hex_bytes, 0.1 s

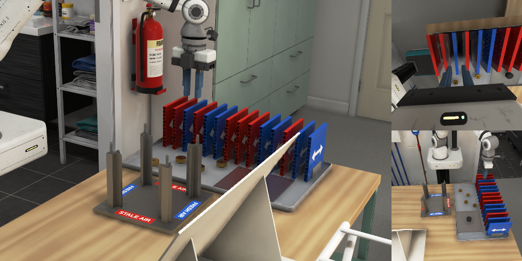R 5 477 1570, -1 100 0, 87 1 -49, 23. Base. Camera 643, 1 35 94, 100 -3 0

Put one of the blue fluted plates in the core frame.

800800800800800800CA3800800800
